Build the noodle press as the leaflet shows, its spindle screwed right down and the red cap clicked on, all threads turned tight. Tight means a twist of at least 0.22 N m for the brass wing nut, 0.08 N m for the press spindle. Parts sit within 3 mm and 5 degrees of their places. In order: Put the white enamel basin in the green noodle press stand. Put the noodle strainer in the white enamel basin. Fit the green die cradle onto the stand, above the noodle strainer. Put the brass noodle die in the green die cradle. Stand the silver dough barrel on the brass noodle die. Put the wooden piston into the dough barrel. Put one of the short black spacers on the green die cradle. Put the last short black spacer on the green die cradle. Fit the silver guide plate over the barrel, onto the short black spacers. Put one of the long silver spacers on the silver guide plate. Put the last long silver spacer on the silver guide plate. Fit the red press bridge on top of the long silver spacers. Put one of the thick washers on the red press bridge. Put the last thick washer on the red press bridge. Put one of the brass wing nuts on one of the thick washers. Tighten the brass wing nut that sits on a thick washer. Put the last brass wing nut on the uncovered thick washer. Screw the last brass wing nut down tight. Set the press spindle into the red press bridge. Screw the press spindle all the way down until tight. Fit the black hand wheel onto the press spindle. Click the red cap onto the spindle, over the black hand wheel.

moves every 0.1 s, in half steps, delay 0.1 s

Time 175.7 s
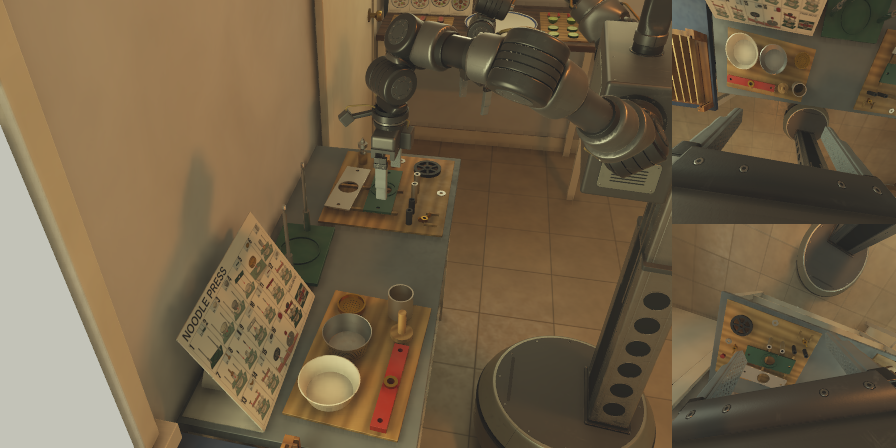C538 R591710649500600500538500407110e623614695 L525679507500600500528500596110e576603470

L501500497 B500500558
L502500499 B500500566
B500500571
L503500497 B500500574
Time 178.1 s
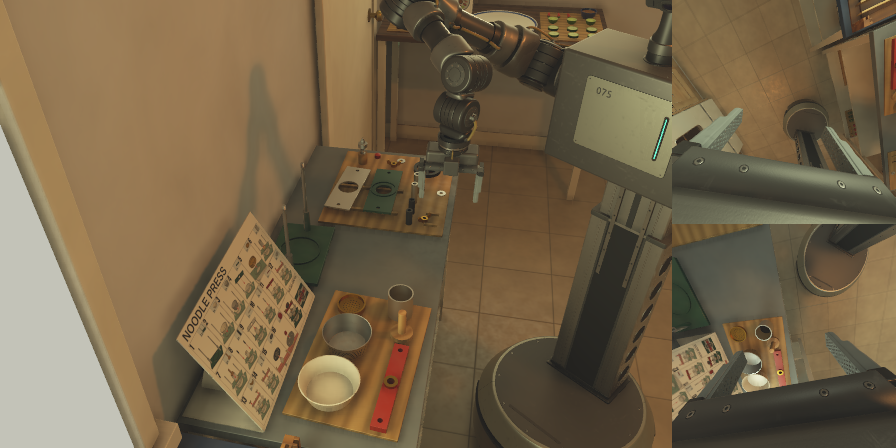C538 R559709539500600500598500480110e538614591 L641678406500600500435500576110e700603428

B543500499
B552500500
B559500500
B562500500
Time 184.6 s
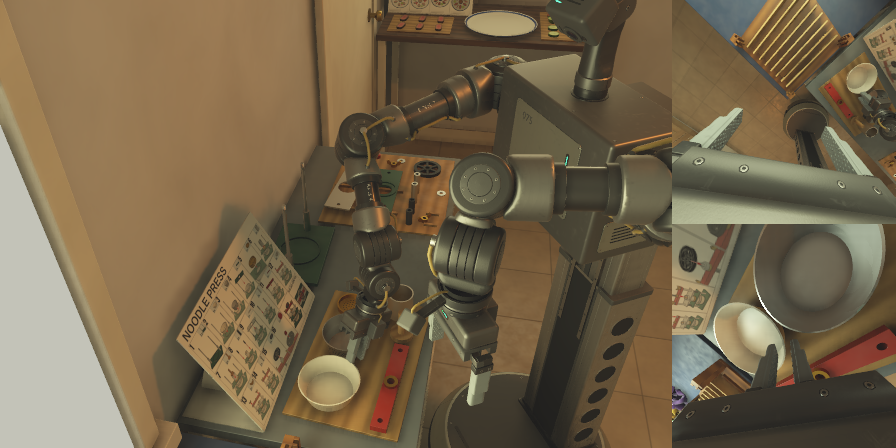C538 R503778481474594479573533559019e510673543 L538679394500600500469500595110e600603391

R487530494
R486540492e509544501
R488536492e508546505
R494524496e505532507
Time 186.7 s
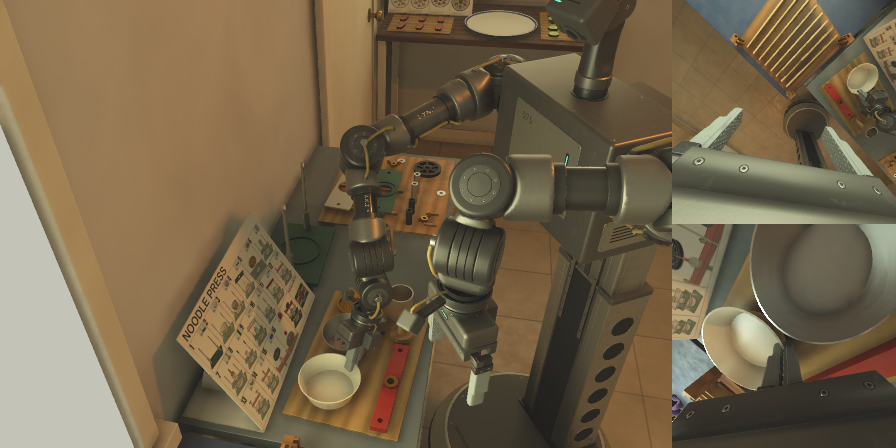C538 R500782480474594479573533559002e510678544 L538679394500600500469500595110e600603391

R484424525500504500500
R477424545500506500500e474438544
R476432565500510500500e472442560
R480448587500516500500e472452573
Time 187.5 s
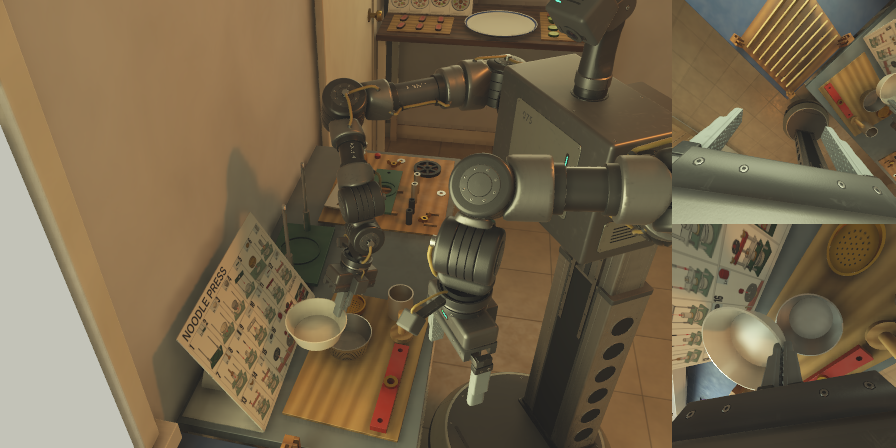C538 R496762507471594484583533546002e501662569 L538679394500600500469500595110e600603391

R525506619500526500500e491498581
R526508617500528500500
R527510618500528500500
R525514619500526500500
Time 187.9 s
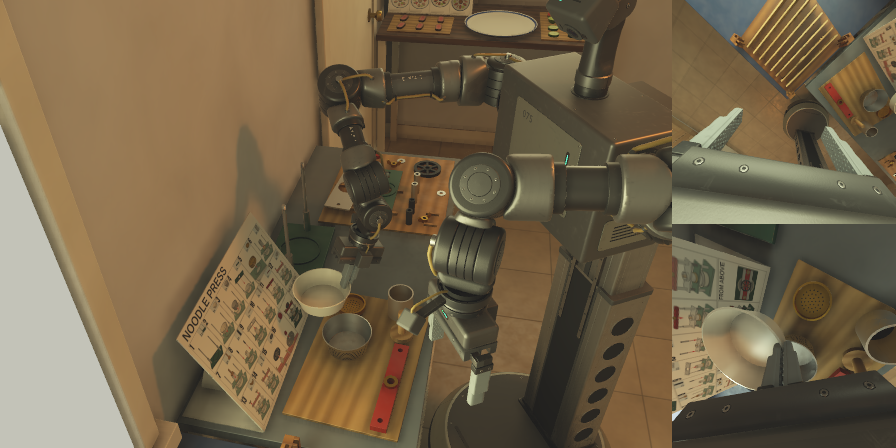C538 R500763530468594489590533529002e500662585 L538679394500600500469500595110e600603391

R520516619500526500500
R511518618502526499500e516528601
R502520617502528499500e523530609
R488522612500528500500e531524614
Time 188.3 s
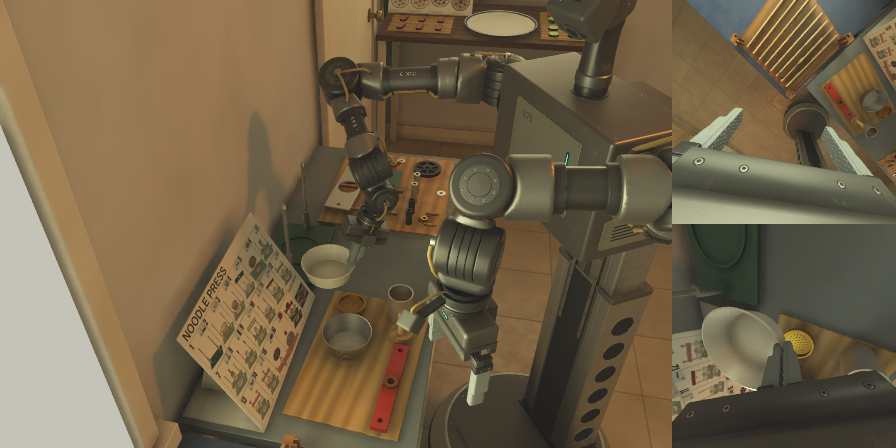C538 R504766554468594496594533512002e503667606 L538679394500600500469500595110e600603391

R474526609501526502500e536516610
R455530601501526502500e539512596
R441532591501526502500e537510580
R432532578501524502500e529508559
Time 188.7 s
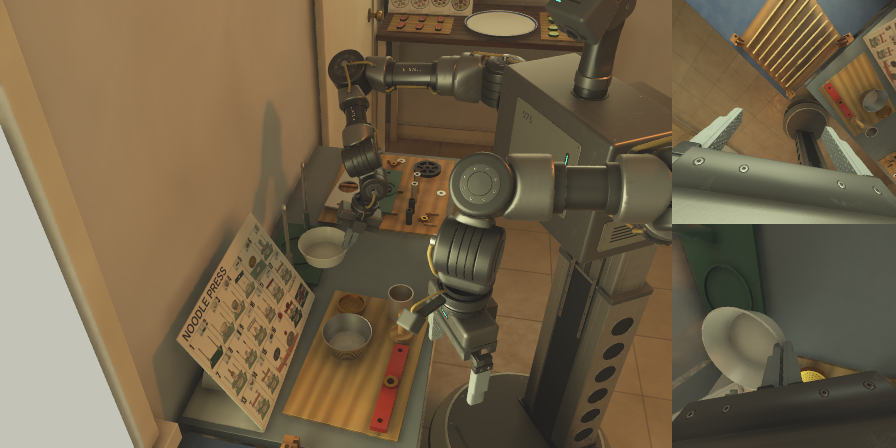C538 R498772575467594502594533495002e510670625 L538679394500600500469500595110e600603391

R431530561501520502500e519510533
R441524542501514502500e511510517
R453518527499508503500e505504507
R469512514499504503500e501502504
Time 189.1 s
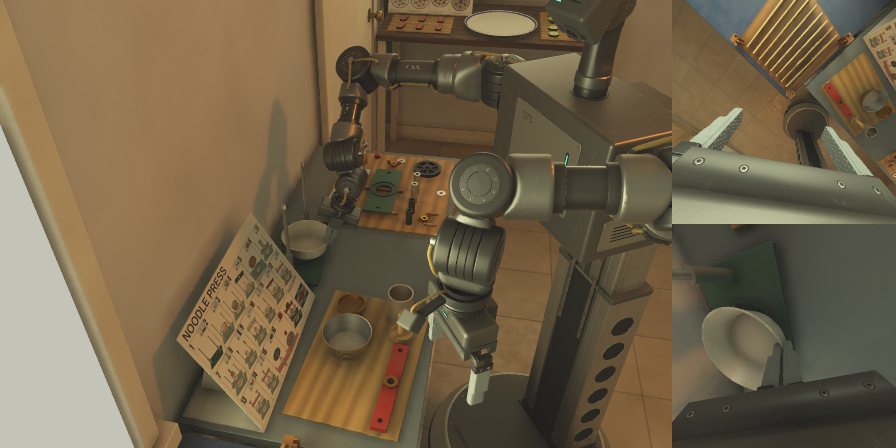C538 R485778587468594506593533483002e513671630 L538679394500600500469500595110e600603391

R481508507
hold
R498498501500500500500
R502498499
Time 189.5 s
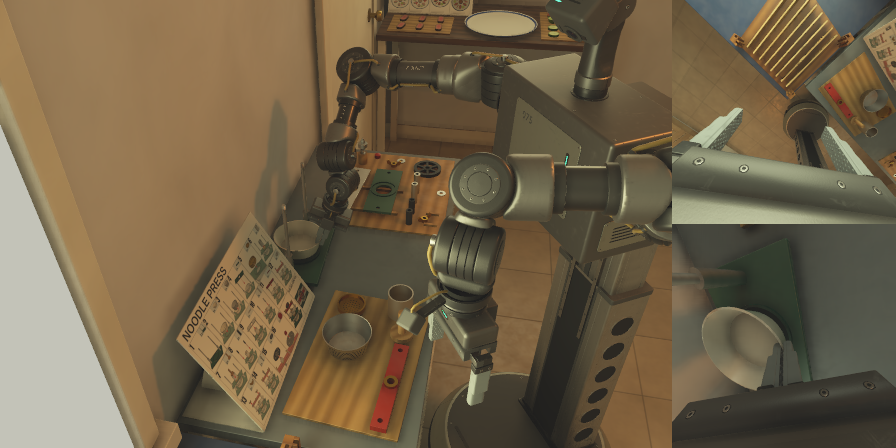C538 R482780588467594506593533482002e513672630 L538679394500600500469500595110e600603391

hold
hold
R500500500
R499504503
R500508504502500499500
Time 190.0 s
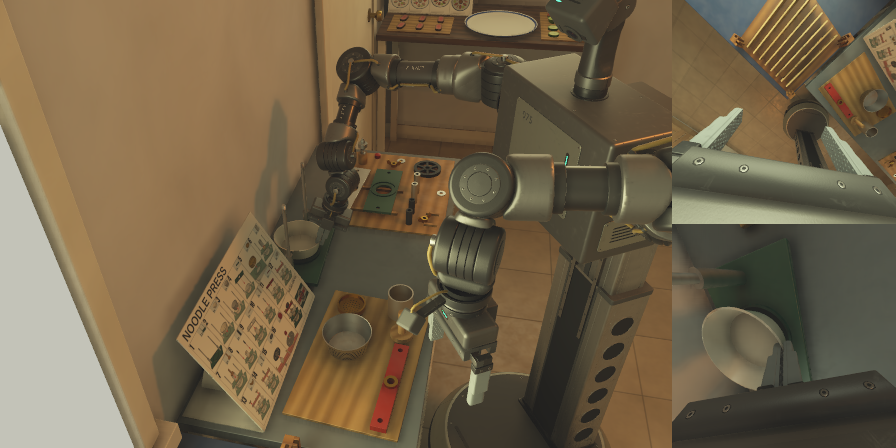C538 R482780588468594506593533482002e513672630 L538679394500600500469500595110e600603391

R501510504
R500510500500500500500
R500510500
R500510500
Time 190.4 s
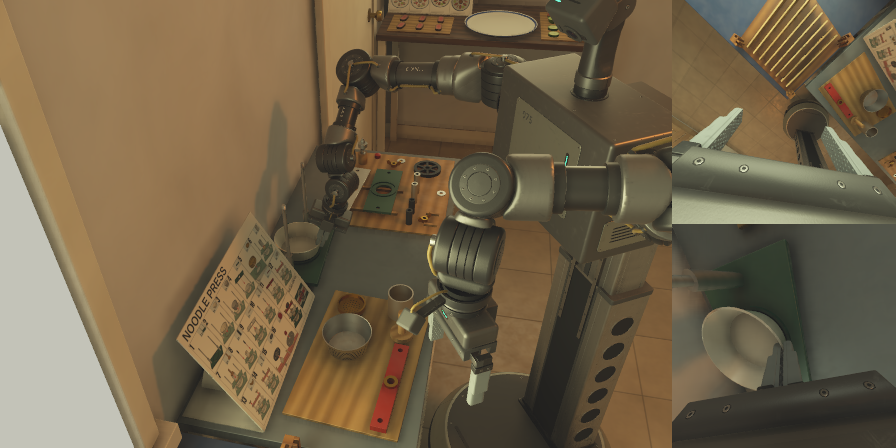C538 R482782589468595507593532482002e513673630 L538679394500600500469500595110e600603391

R502510499e503512503
R500508500e504516500
hold
R500498500
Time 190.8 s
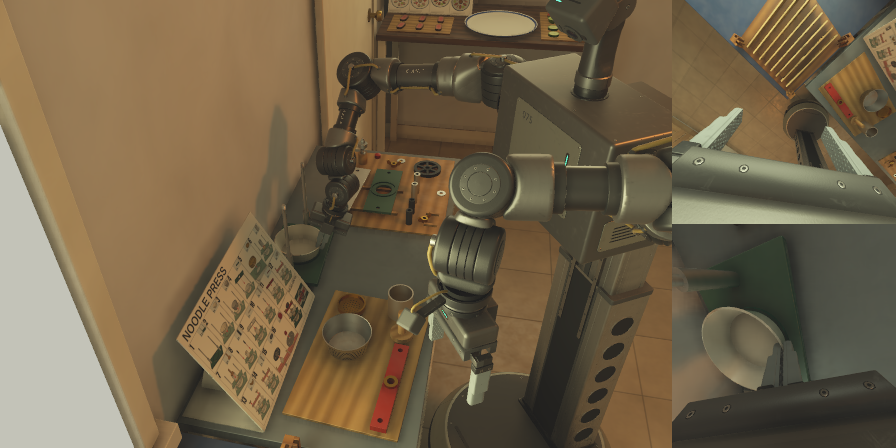C538 R482784589468595507593533482002e514675630 L538679394500600500469500595110e600603391

hold
hold
hold
hold
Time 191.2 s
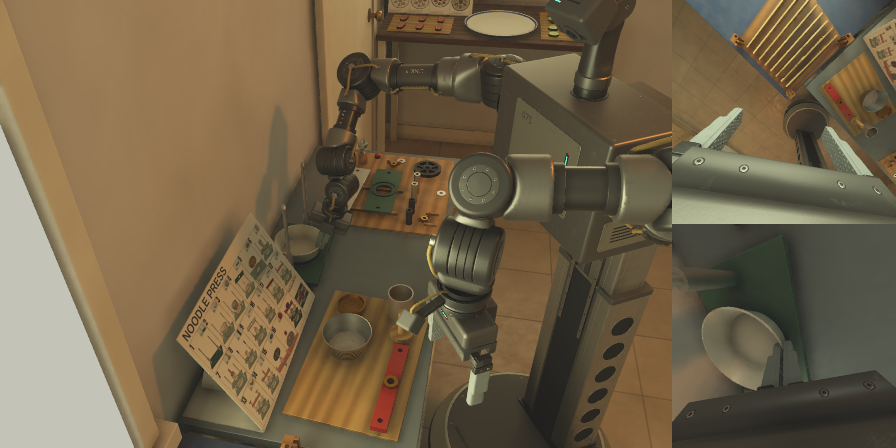C538 R482784589468595506593532482002e514675630 L538679394500600500469500595110e600603391

hold
R500500500500500500515
hold
hold
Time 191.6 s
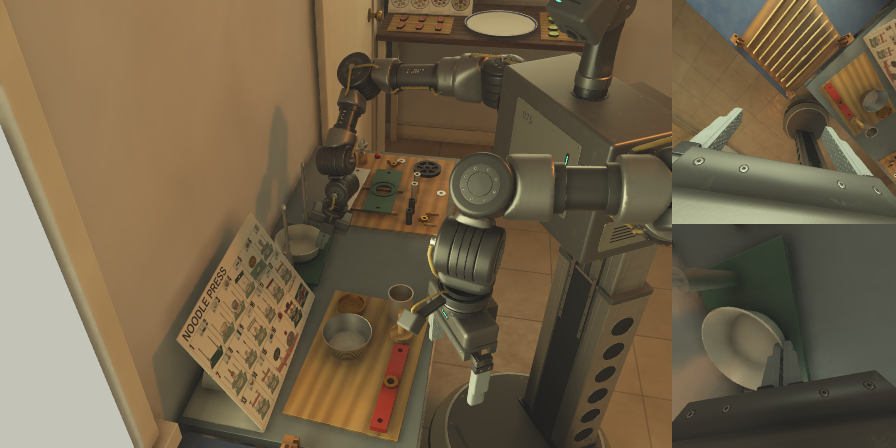C538 R482784589469595506593532482002e514675630 L538679394500600500469500595110e600603391

hold
R501498502
R503494501
R506484500
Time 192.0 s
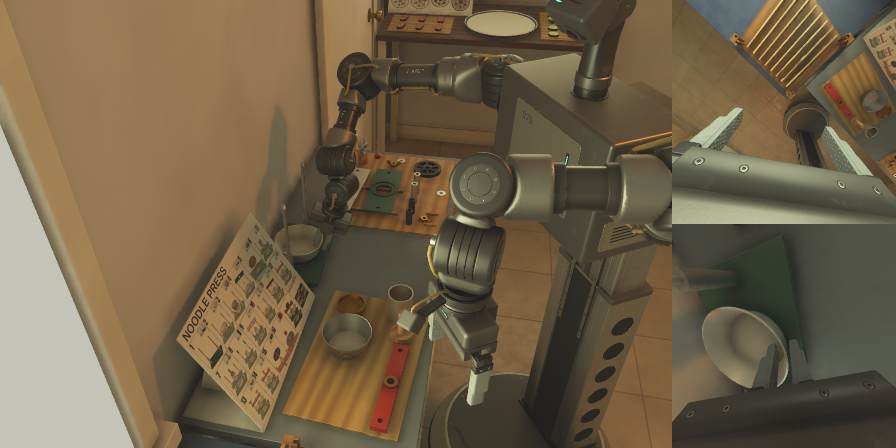C538 R482783589468595506593532482017e514675630 L538679394500600500469500595110e600603391

R511468496
R517454489e497470503
R525446477500494500500e494466496
R533448457499488498500
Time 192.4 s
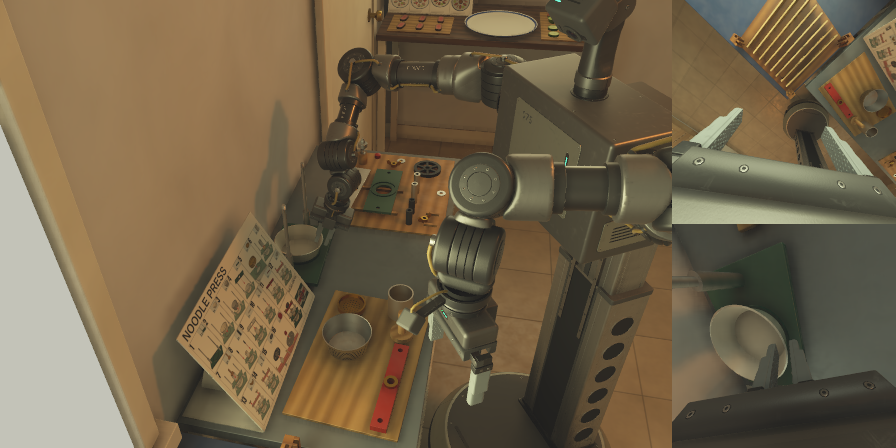C538 R484776588468595506593533482017e514670631 L538679394500600500469500595110e600603391

R537458436501480497500
R538474416500472496500
R540492399500466496500
R538504389500462496500e463506411
